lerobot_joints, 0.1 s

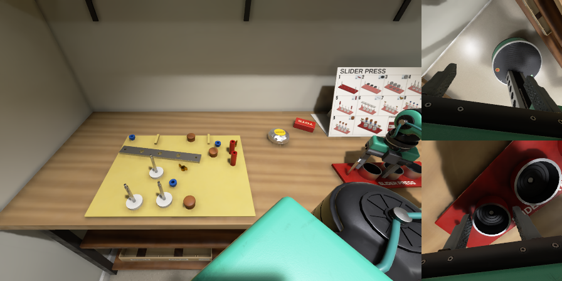R joints 93 139 -96 107 -93 86 -143, 88 -742 42, 1 -1 -100, -93 -37 -1, 66. L joints 6 122 23 126 133 -93 42, 349 351 329, 0 0 -100, 0 -100 0, 110. Torso joints 610. Base. Head -37 42. Camera 117 -51 528, 60 -45 -66, -61 -80 0
{"right_j1.pos": 92.7, "right_j2.pos": 138.9, "right_j3.pos": -96.0, "right_j4.pos": 106.9, "right_j5.pos": -93.2, "right_j6.pos": 85.9, "right_j7.pos": -143.5, "right_grip.pos": 60, "left_j1.pos": 6.4, "left_j2.pos": 121.8, "left_j3.pos": 22.9, "left_j4.pos": 126.0, "left_j5.pos": 132.6, "left_j6.pos": -92.6, "left_j7.pos": 41.8, "left_grip.pos": 100, "t1.pos": 609.8, "forward.pos": 0.0, "left.pos": 0.0, "turn_left.pos": 0.0, "pan.pos": -37.3, "tilt.pos": 41.6}

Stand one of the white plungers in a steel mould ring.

{"right_j1.pos": 92.5, "right_j2.pos": 138.9, "right_j3.pos": -95.3, "right_j4.pos": 107.0, "right_j5.pos": -92.9, "right_j6.pos": 86.3, "right_j7.pos": -143.4, "right_grip.pos": 65, "left_j1.pos": 6.5, "left_j2.pos": 121.9, "left_j3.pos": 23.1, "left_j4.pos": 125.7, "left_j5.pos": 132.8, "left_j6.pos": -92.9, "left_j7.pos": 41.6, "left_grip.pos": 100, "t1.pos": 607.2, "forward.pos": 0.2, "left.pos": 0.2, "turn_left.pos": 0.0, "pan.pos": -37.1, "tilt.pos": 41.6}
